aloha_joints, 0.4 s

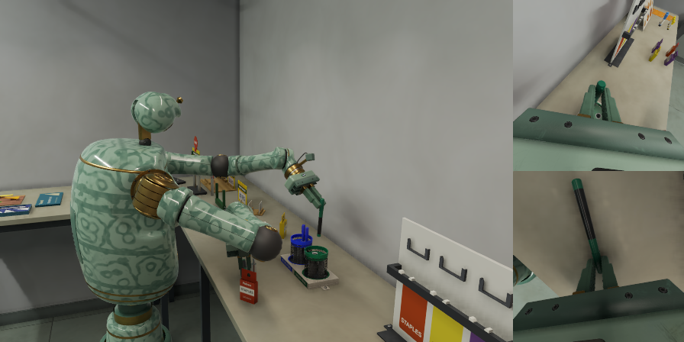R joints 73 30 -91 119 95 -110 52, 370 -88 867, 10 -3 -99, 96 -27 10, 13. L joints 88 0 -69 66 94 -60 7, 594 -178 1116, 31 -75 -58, -93 -36 -4, 13. Torso joints 331. Base. Camera -71 -1351 1540, 34 91 -23, 94 -35 1
[1.533, -0.003, -1.198, 1.159, 1.637, -1.048, 0.127, 0.12, 1.270, 0.516, -1.594, 2.085, 1.655, -1.922, 0.901, 0.12, 0.331, 0.000, 0.000, 0.000]

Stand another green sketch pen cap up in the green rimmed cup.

[1.395, -0.013, -1.183, 1.132, 1.549, -0.876, 0.013, 0.08, 1.268, 0.515, -1.594, 2.082, 1.653, -1.920, 0.898, 0.08, 0.331, 0.000, 0.000, 0.000]
